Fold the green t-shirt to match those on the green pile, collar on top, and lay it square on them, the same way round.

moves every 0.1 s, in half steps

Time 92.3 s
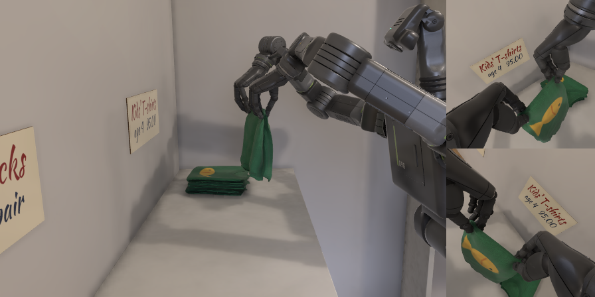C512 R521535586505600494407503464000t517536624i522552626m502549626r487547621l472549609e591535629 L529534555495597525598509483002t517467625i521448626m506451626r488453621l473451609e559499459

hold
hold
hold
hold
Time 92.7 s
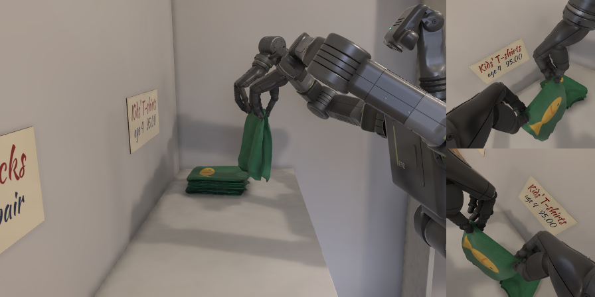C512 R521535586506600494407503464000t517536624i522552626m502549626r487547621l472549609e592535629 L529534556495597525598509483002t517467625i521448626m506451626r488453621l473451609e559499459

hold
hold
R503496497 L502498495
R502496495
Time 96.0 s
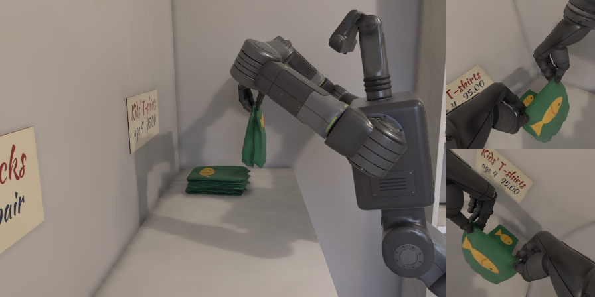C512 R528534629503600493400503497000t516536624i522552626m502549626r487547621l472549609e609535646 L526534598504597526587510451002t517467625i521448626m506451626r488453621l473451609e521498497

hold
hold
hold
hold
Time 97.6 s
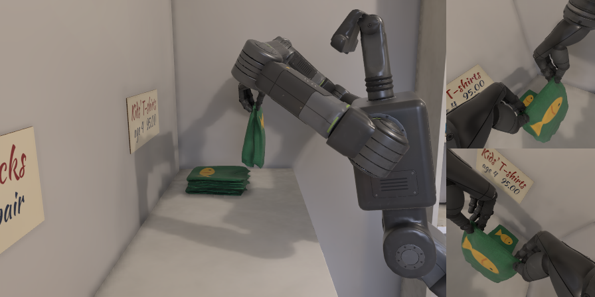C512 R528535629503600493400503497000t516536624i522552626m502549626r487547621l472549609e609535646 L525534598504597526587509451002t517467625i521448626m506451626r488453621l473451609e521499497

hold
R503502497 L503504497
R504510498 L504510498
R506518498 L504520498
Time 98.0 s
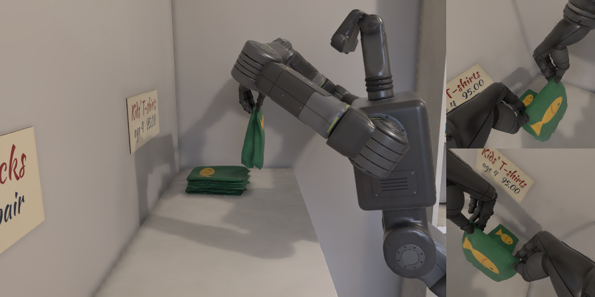C512 R529536629503600493400503497000t516536624i522552626m502549626r487547621l472549609e610536646 L526536598504597526587509451002t517467625i521448626m506451626r488453621l473451609e521499497

R506524498 L504526498
R506528498 L504530498
R502530499 L501530497
R499530498 L499530498
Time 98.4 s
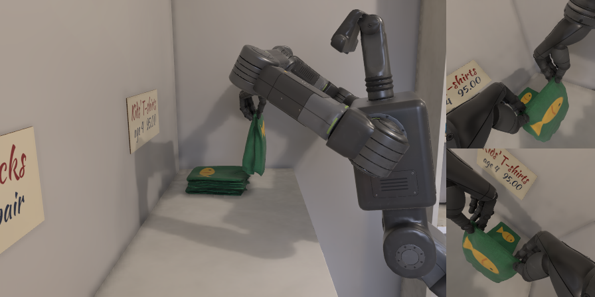C512 R529542630503600493400503497000t516536624i522552626m502549626r487547621l472549609e613538647 L526542598504597526587509451002t517467625i521448626m506451626r488453621l473451609e520502498

R495528498 L497530497501500497500
R492528497501502497500 L492530497
R488526498500502496500 L488528496500500496500
R482522499500500496500 L482522499
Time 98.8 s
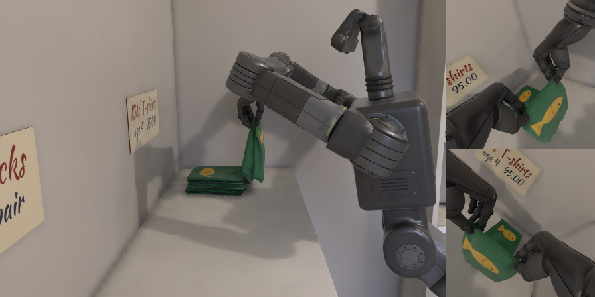C512 R527548630505600493400505498000t516536624i522552626m502549626r487547621l472549609e614540647 L524548598506596526587508451002t517467625i521448626m506451626r488453621l473451609e517505498

R475518502 L477516501498502496500e493512499
R472512501 L470512501
R470510500499500498500 L470510500
R470508500 L470510500501500497500
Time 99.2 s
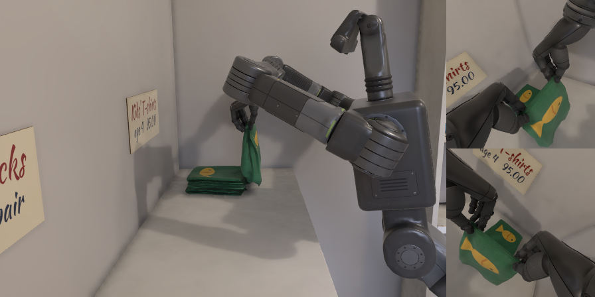C512 R521551630507599492400506497000t516536624i522552626m502549626r487547621l472549609e609541646 L519551599507597525587506450002t517467625i521448626m506451626r488453621l473451609e516508497

R470510500501500497500 L470510500
R472510501501500497500 L470512500501500497500
R472512501 L472512501
R472512501501500497500 L472512501499502498500
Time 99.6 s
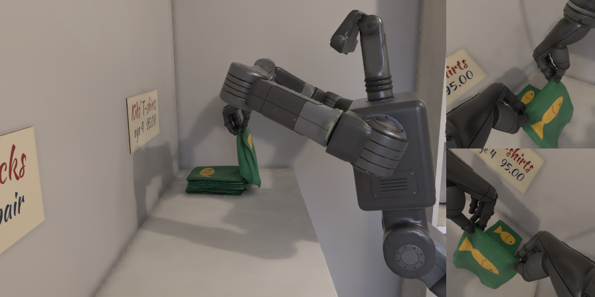C512 R516554631508599492400508497000t516536624i522552626m502549626r487547621l472549609e604541646 L513554600509596525587505450002t517467625i521448626m506451626r488453621l473451609e514511496

R471514499501500497500 L472512501499502498500
R471514499e474498495 L471512499501500497500
R472514501499500498500e476498495 L471514499501500497500
R472512501499500498500 L471514499t503459479
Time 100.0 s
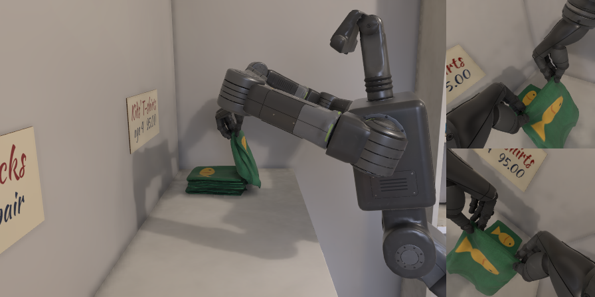C512 R510557631510599492401510497000t516536624i522552626m502549626r487547621l472549609e599541645 L507557600511596525586503450002t517467625i521448626m506451626r488453621l473451609e512514496

R472512501499500498500 L472514501499500498500
R472514501501500497500 L474516500500502496500
R472514501501500497500 L472514501
R474514500501500497500 L471514499
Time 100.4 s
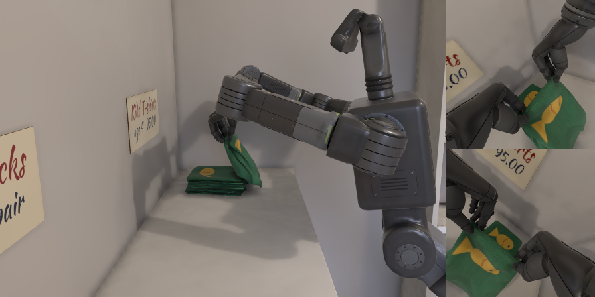C512 R504560632512599492401512497000t516536624i522552626m502549626r487547621l472549609e593542643 L501560601513596525586501449002t517467625i521448626m506451626r488453621l473451609e511518496

R474514500499500498500 L473516498499500498500
R474516500499500498500 L476516499
R474516500501500497500 L474516500498500496500e500512504
R474516500501500497500 L474516500
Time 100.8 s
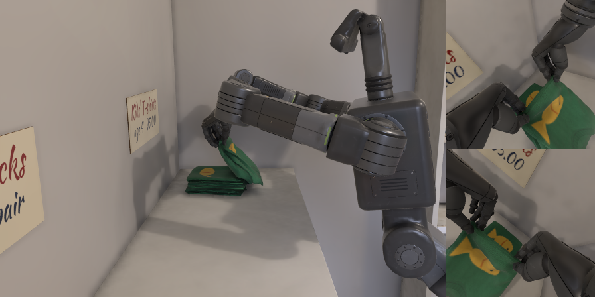C512 R500564632514599492401514497000t516536624i522552626m502549626r487547621l472549609e588543642 L497564601515596524586500449002t517467625i521448626m506451626r488453621l473451609e510521496

R474516500501500497500 L474516500501500497500
R474516500 L476516499501500497500
R476518499499500498500 L476518499501502497500
R476518499499500498500 L474518500
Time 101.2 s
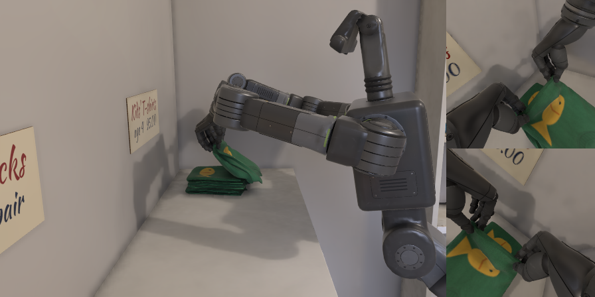C512 R494567632515598492401515497000t516536624i522551626m502549626r487547621l472549609e583544640 L491567601517596524586498449002t517467625i521448626m506451626r488453621l473451609e509524496

R476518499500500496500 L474520500499502498500
R474518500 L476518499499500498500
R476518499501500497500 L478518498501500497500
R480516499 L482514499501500497500
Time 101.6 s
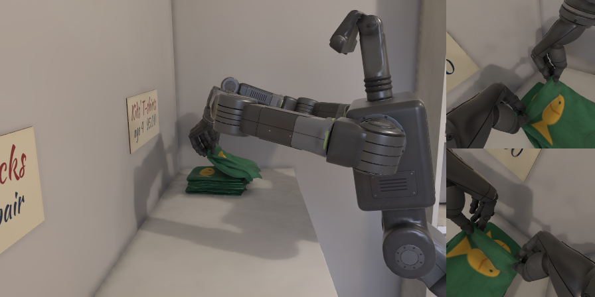C512 R489572633518598492402518497000t516536624i522551626m502549626r487547621l472549609e578544637 L486572602518595524585497448002t517467625i521448626m506451626r488453621l473451609e509527497

R487510499 L487512499
R493504499500500500500e491494495 L493504499
hold
hold
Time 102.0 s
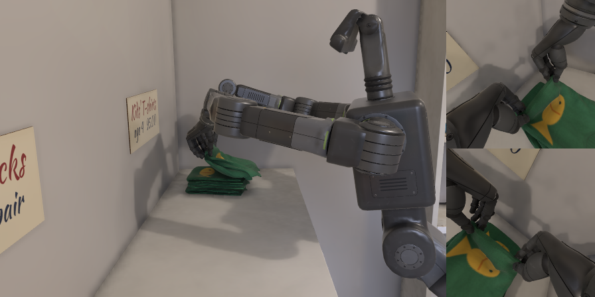C512 R487573633518598492402518496000t516536624i522551626m502549626r487547621l472549609e577544636 L484573602519595524585496448002t517467625i521448626m506451626r488453621l473451609e509529498

hold
hold
hold
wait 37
R499500498499500498500 L499500498
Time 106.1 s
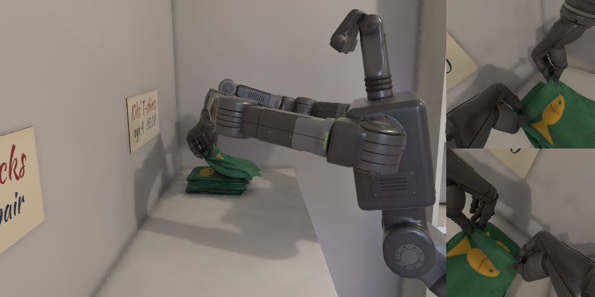C512 R487573633518598492402518496000t516536624i522551626m502549626r487547621l472549609e577544636 L484573602519595524585496448002t517467625i521448626m506451626r488453621l473451609e509529498

R493502499 L493504499499500498500
R487506499 L487508499
R483510501501500497500 L482510499501500497500
R483512501 L482512499501502497500
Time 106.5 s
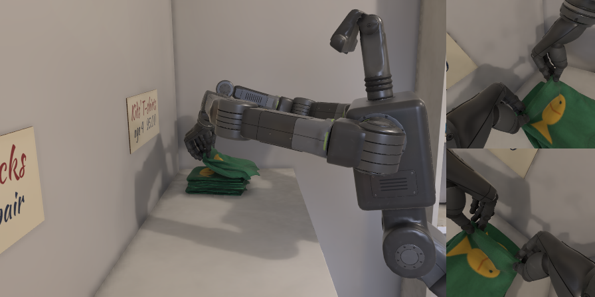C512 R485575633519598491402519496000t516536624i522551626m502549626r487547621l472549609e574544634 L482575602520595524585495448002t517467625i521448626m506451626r488453621l473451609e509531499

R483512501 L480512499
R480512499 L481512501499500498500
R481514501501500497500 L483514501499500498500
R483514501 L485514500
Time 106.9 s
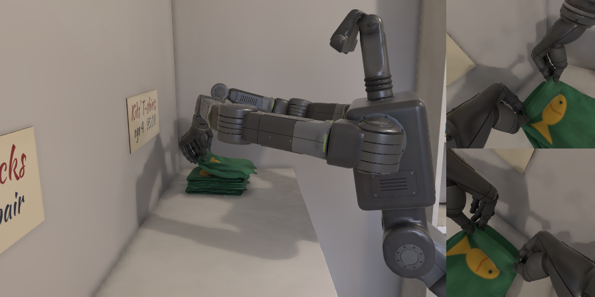C512 R481578634521597492402520496000t516536624i522551626m502549626r487547621l472549609e570544632 L478578603522595523585493447002t517467625i521448626m506451626r488453621l473451609e510534501

R483514501501500497500 L482514499501500497500
R482514499499500498500 L482514499501500497500
R483514501 L482516499
R483514501501500497500 L485514500499502498500
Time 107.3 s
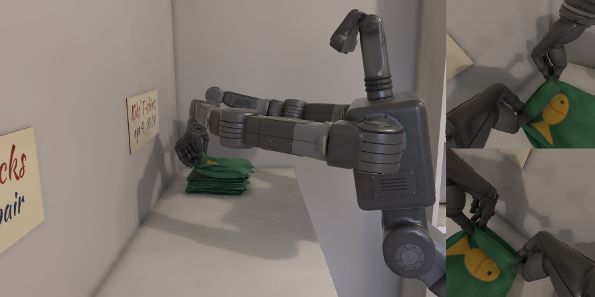C512 R478581634522597491403522496000t516536624i522551626m502549626r487547621l472549609e565545628 L475581603523594524585492447002t517467625i521448626m506451626r488453621l473451609e511537503

R485516500501500497500 L485514500
R484516498 L485516500501500497500
R487516499499498498500 L485516500501500497500
R488512498 L488514498
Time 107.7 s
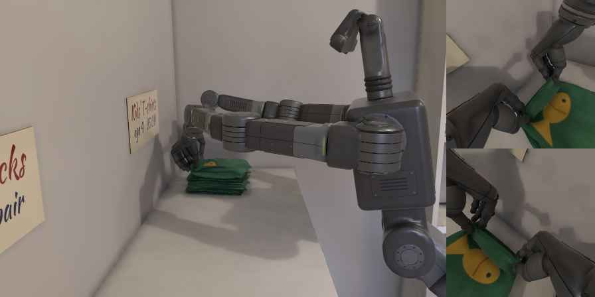C512 R474585635524597491403524496000t516536624i522551626m502549626r487547621l472549609e561545624 L471585604525594523584491447002t517467625i521448626m506451626r488453621l473451609e513540507

R492508497501500497500 L492510497
R497502499
L500498496500500500500
hold
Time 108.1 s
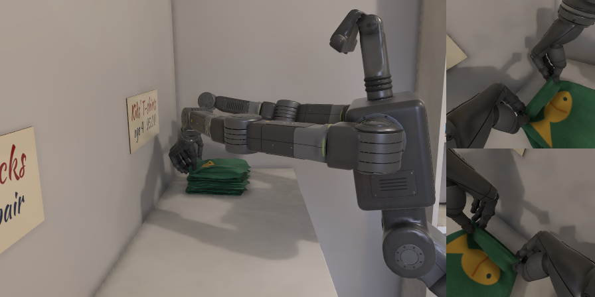C512 R473587635525596491403525496000t516536624i522551626m502549626r487547621l472549609e558544622 L470587604526594523584490447002t517467625i521448626m506451626r488453621l473451609e514541508

hold
hold
hold
hold
hold
L502496495
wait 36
R501500497 L502500495499500498500
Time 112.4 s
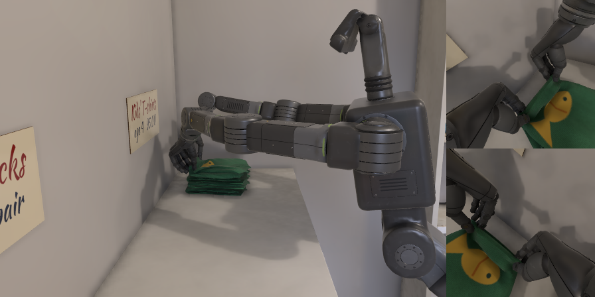C512 R473587635525596491403525496000t516536624i522551626m502549626r487547621l472549609e558544622 L470586604526594523584490447002t517467625i521448626m506451626r488453621l473451609e514541508

R501502497499500498500 L500502496
R498504496498500496500 L501506497500502496500
R498506496500498496500 L499506498500502496500
R498506496500498496500 L499508498500502496500
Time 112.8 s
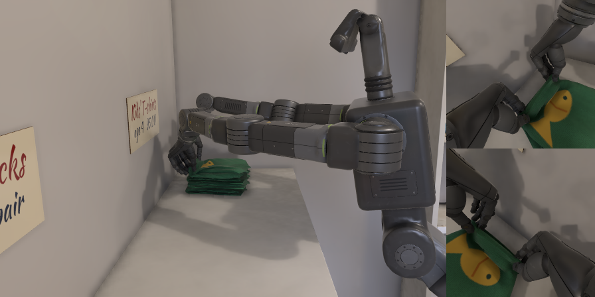C512 R472588635528596491404527495000t516536624i522552626m502549626r487547621l472549609e556544619 L469588604528593523583488446002t517467625i521448626m506451626r488453621l473451609e515542510

R499508498500500496500 L500508496500502496500
R501506497500500496500 L500508496
R501506497 L500506496499500498500
L503502497499500498500
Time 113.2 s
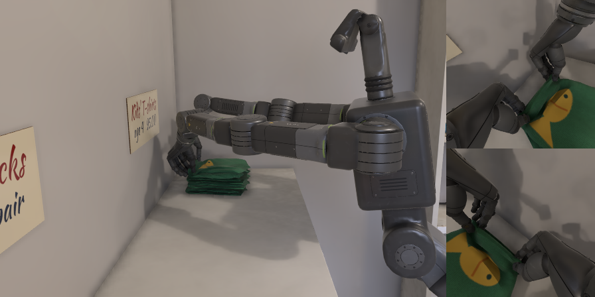C512 R472589635530595491405529495000t516536624i522552626m502549626r487547621l472549609e553543616 L469589604530593522583486445002t518467625i521448626m506451626r488453621l473451609e518542513

hold
hold
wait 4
Rt503538481i497476488m503489494 L503500497501500502500t502461481i497524488r500499500l499499500
R501500497499500503500t501525490i498487494m502497497r500507501l499506501 L500500496502498504500t500473489i498513494m499503497r499493501l499494501
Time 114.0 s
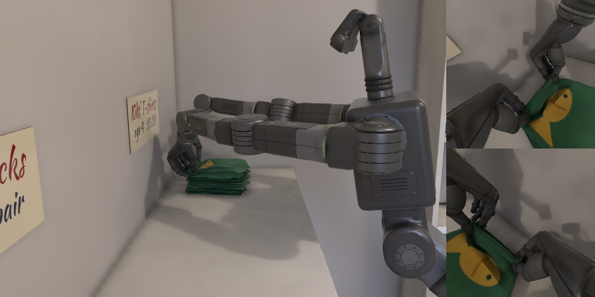C512 R472589635530595491405530495000t517536624i522552626m503549626r487547621l472549609e552543615 L469589604531592522582486445002t518467625i521448626m506451626r488453621l473451609e518542514

R499500498500500506500t499503498i500507500m501511499r500515501l499515501 L498500496500498506500t498496498i500493500m498488500r499484501l498484501
R498500496501500508500t498489500i500510498m500514499r500516500l500520500 L498500496501498508500t497508500i500489499m498478502r500481500l500483500
R499500498502502510500t498487500i500513498m501514499r501510500 L497498497501498508500t497511500i501487499m499482500l501487499
R497496497499502509500t498486501i499514498m501512500r500509500l501507499 L496496495501498508500t497511500i501486498m500490499r501492499
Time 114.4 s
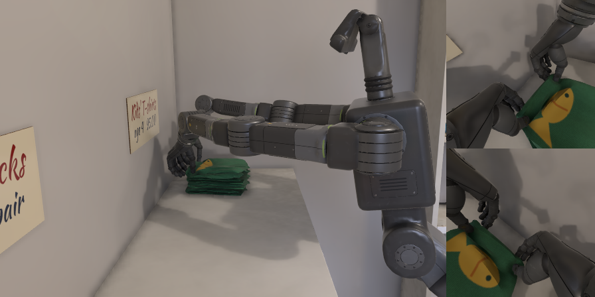C512 R471590635526596492403525496018t515530624i521562625m504563625r487563622l471568610e555545619 L468590604526594523584490446021t516471624i521437626m504433627r487435622l472434610e516543511

R497496497499500509500t499490500i500508500m500506500r500506500l501503499 L498496496501498508500t498508499i500492499m500499498l501495500
R498496496501500508500i500502501m500502500 L498496496501498508500i500498500r500498500
R498498496501500508500t500499500i500498501m500499500 L498498494501498508500i500502501m500501500l500498500
R497496499501502508500t500503500 L498496496501498508500t500499501
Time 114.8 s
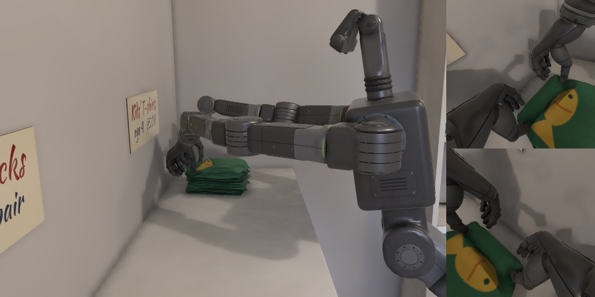C512 R470590635521597492402521496033t514521624i521570625m504569625r487569622l472571609e558546621 L467589604522595524585494447033t514478623i521430625m504431625r488431621l473429610e515542509

R497496497500500506500t501504500 L498496496500498506500t501497501
R499496498502500506500t501504500 Lt501496501
R501498497 L500498496501500502500t501496500
Rt500503500 L501498497501500502500
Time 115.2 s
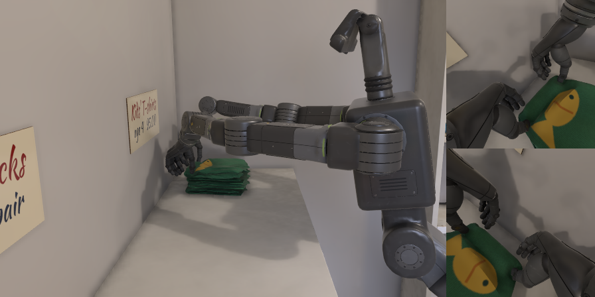C512 R469589636517598492401516496028t515525624i521568625m504568625r487569622l472571609e559547623 L466589604518595524585497448029t515476625i521432626m504432625r487431621l473429609e514542508

Lt500498500
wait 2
Rt500500501
hold
R502498495
hold
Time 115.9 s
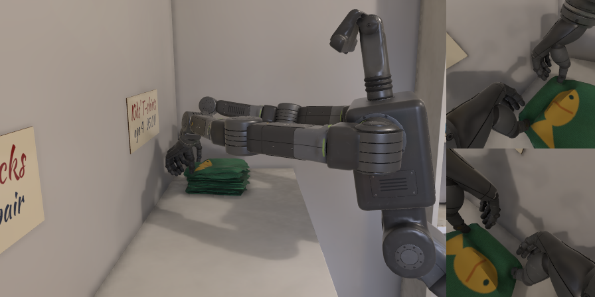C512 R469589635517598492401516496027t515526625i521568625m504568625r487569622l472571609e559547623 L466589604518595524585497448028t515474625i521432626m504432625r487431621l473429609e514542508

hold
Rt500499499 Lt500499499
hold
hold
Lt499500500
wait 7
Rt500500501
hold
R503494497 Lt500500501
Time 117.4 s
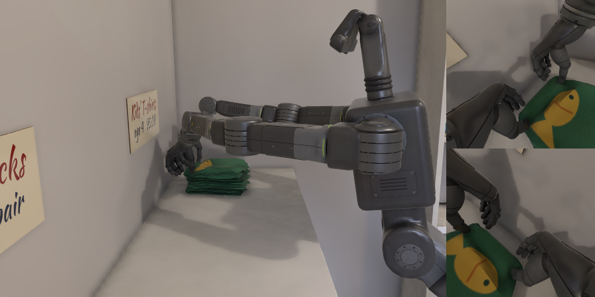C512 R469590635517598492401516496028t515525625i521568625m504568625r487569622l472571609e559547623 L466589604518595524585497448028t515475624i521432626m504432625r487431621l473429609e514542508

R503486497499500503500t501500500 L504488494501500502500
R506474498500500504500 L504474494502498504500
R507458497500500506500 L508458492501498508500
R510444498501500508500 L511446491502498510500t500500499
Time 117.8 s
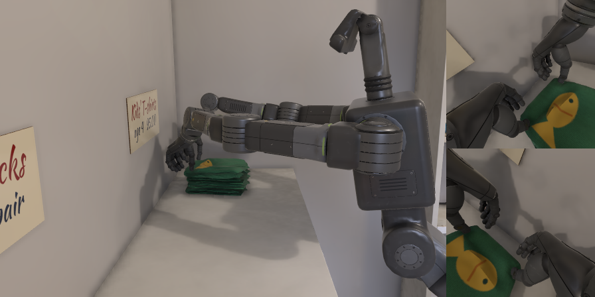C512 R469584635514599492401514496028t516525625i521568625m504568625r487569622l472571609e561547625 L466584604514596525586500449028t515475625i521432626m504432625r487431621l473429609e513540506

R514438497502502510500t499500499e524480522 L514440488500496511500
R520440496502502510500 L519442483497496510500
R526446496502500510500 L527448480497496508500e492454482
R532450498501500508500 L529450477497496508500e492456480
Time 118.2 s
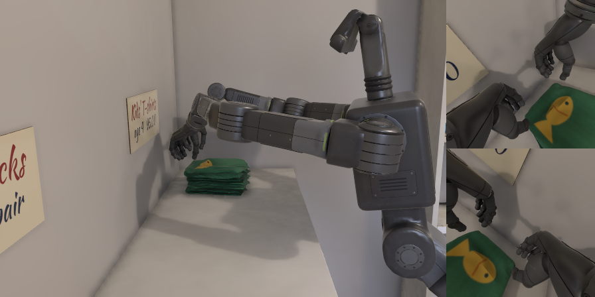C512 R473574635507600493400507497028t515525624i521568625m504568625r487569622l472571609e567544630 L470574601507597524587505451028t515475624i521432626m504432625r487431621l473429609e510532501

R536452498503500507500 L532452472494494507500e493466477
R540456497503500507500 L535456470494494507500e492480480
R542460496503500507500 L537458470494494507500e494478481
R543462495500500506500 L538462467494494507500
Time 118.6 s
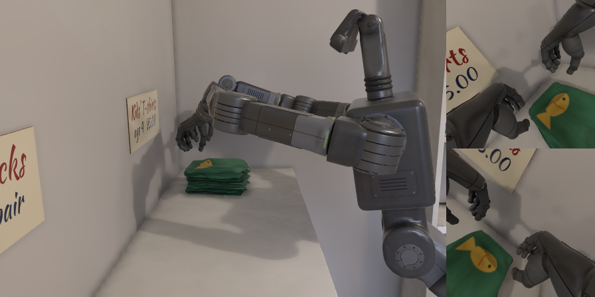C512 R480566635502600495400502497028t515525624i521568625m504568625r487569622l472571609e576543636 L476566596502598520589508455028t515475624i521432626m504432625r487431621l473429609e508526496

R547464494502500506500 L539464464493494505500
R550468495502500506500 L539468462493492505500
R552472494502500506500 L539472462495492504500
R549476493500500504500 L539476462495494504500
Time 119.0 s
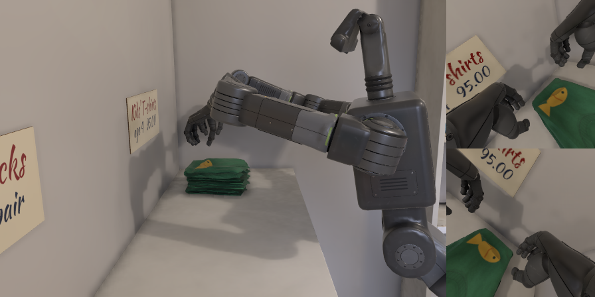C512 R490560635498600497400498498028t515525624i521568625m504568625r487569622l472571609e585542640 L484560589497599517591510459028t515475624i521432626m504432625r487431621l473429609e508520491

R543482493502500504500 L534482467495496504500
R532488493 L526488474496496502500
R518494497 L514492486
R507496497 L506496493
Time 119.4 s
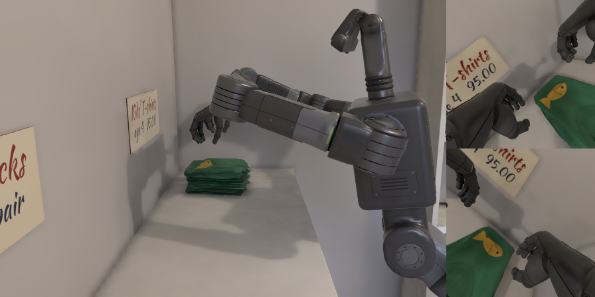C512 R495558634496600497400496498028t515525624i521568625m504568625r487569622l472571609e591543643 L488558585495599515592510461028t515475624i521432626m504432625r487431621l473429609e507517488

hold
hold
hold
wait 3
L502498499
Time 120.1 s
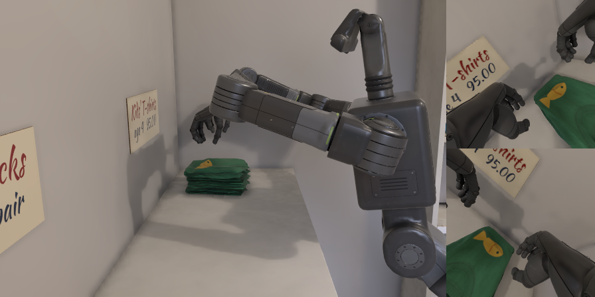C512 R495558634497600497400497497028t515525624i521568625m504568625r487569622l472571609e591542643 L488559585496599514592510461028t515475624i521432626m504432625r487431621l473429609e507517488

hold
hold
hold
R513494495t500496500i500504500m500504500r500504500l500504500 L505494487t500503500i500497500m500497500r500497500l500497500
R524488490501502502500t500491500i500510500m500509500r500509500l500509500 L511490474498500501500t500509500i500491500m500491500r500491500l500491500
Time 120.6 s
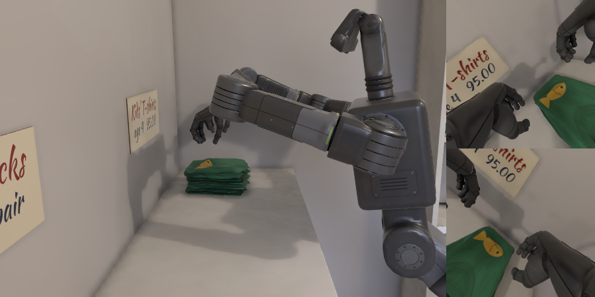C512 R495558634497600497400497497029t515525624i521569625m504569625r487570622l472572609e592542643 L488559585496599514592510461029t515475624i521431626m504431625r487430621l473429609e507517488

R540482486t500486500i500514500m500514500r500513500l500514500 L520484459t500514500i500486500m500486500r500487500l500486500e495482472
R549480482501502502500t500483500i500517500m500517500r500517500l500515500e541494511 L526482448499500503500t500517500i500484500m500483500r500486500l500483499e495478461
R554480480501502502500t500482500i500517500m500518500r500517500l501514498 L526482442t500518500i500483500m500483500r500483500l500484497e495476457
R554478478501502502500t500481500i500517500m500518500r500516499l501512496 L526480442498500501500t500518500i500483500m500483500r500484500l500486495e494482455
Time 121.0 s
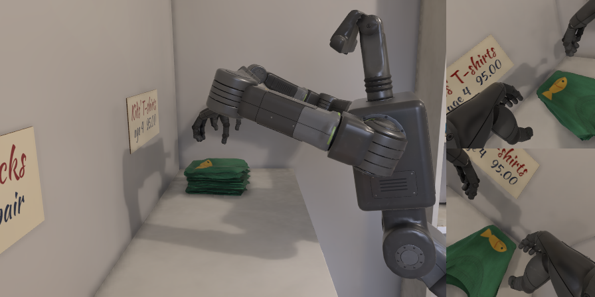C512 R504555632495600498400495499067t515506624i521589626m504588625r487589622l472591609e600542645 L492556576494599514591511461066t515493624i521412626m504412625r487413622l472409608e506513480

R553480476t501483499i500514500m500517500r500514500l500513494 L525484440t501517499i500483499m500483500r500481500l500487494e496484458
R552482479500502500500t501488499i500509499m500512500 L523488441496500500500t501513499i500488499m500487500r500489500l500490495e496488458
R549482478i500506499r500507500l499509496 L521486440r500492500
R548484476502504499500r500505500 L522488439496500502500
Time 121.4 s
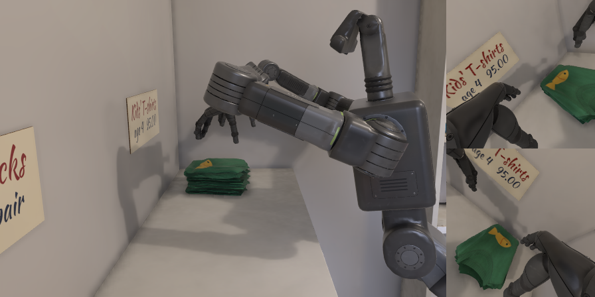C512 R514552628494600498400494500096t515488623i521603625m504606625r487603622l472603603e608541646 L497553565494599512591510461096t515511623i521396625m504395626r487396622l472396602e505510471

R546484475 L520488438
R546484475 L518490439r500499500
R543486474500502500500 L515492437498500501500
R542488472 L517492437496500502500
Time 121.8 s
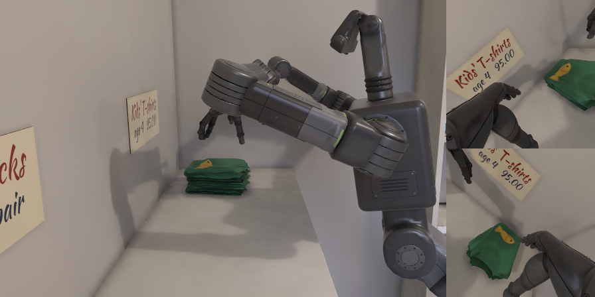C512 R521550624494600499400494502096t515488623i521606624m504606625r487607622l473603603e614540647 L500552555493599511591511461096t516512623i521396625m504394626r487393622l472395602e505509461

R541488472500502500500 L515492437
R541488472502502499500 L515492437496502500500
R538488471 L513494436e506496446
R537490470500502500500 L513494436496502502500e509492444
